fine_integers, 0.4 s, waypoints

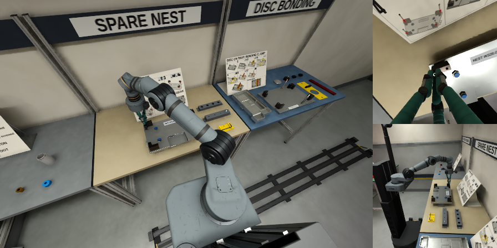R 627 253 105, -1 0 -100, 42 -91 0, 8. Base. Head -17 52. Camera 13 147 784, 59 -18 -78, -29 -96 0
62685,25320,10478,30654,6774,-116,833,0,0,0,-2907,9010

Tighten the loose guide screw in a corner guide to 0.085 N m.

62671,25341,10642,27446,15225,-67,1988,0,-1,0,-2909,9006
